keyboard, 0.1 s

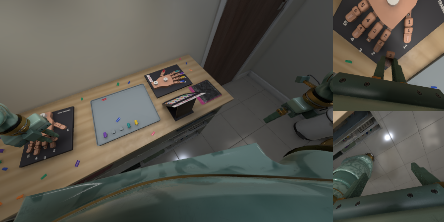R 477 417 206, 0 100 0, 98 0 21, 110. L -499 477 138, 0 100 0, 60 0 80, 17. Base. Camera 549, 0 87 49, 100 0 0

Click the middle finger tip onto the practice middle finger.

L> a13 f6 s13 e7 x17
